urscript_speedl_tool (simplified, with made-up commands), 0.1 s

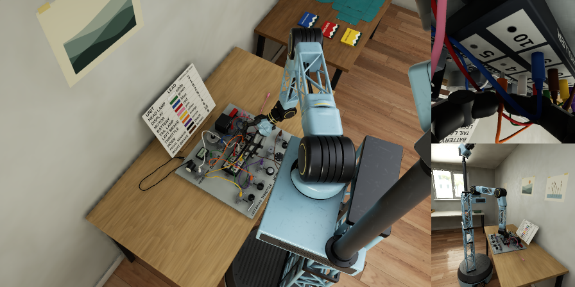R 154 1571 997, -70 68 -21, 30 1 -95, 4, tips 0 -17 159, 30 94 176, 0 11 161, -30 94 176. Base. Camera 1657, 0 85 53, 100 0 0

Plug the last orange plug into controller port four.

speedl(in_tool([0.021, -0.001, 0.004, -0.01, -0.25, 0.01]), a=5)
rq_move(255)
set_thumb([0.000, 0.000, 0.000])
set_index([0.000, 0.012, -0.008])
set_middle([0.000, 0.000, 0.000])
set_ring([0.000, 0.000, 0.000])
set_base([0.000, 0.000, 0.00])
